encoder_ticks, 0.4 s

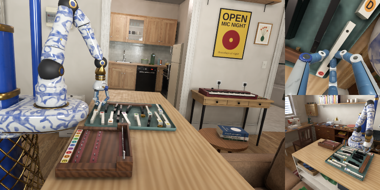R joints -77 17 -38 141 23 27 -157, 275 194 885, 1 0 -100, -100 4 -1, 12, tips 0 -18 147, 10 7 146, -10 7 145. Torso joints 529. Base. Camera 366 -938 1209, 15 97 -22, 99 -13 8
1167,2244,1616,3648,2310,2358,257,12,0,-18,147,10,7,146,-10,7,145,529,0,0,2048

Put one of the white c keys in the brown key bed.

1110,2182,1563,3635,2214,2416,347,0,0,-11,144,5,3,143,-6,4,143,529,0,0,2048
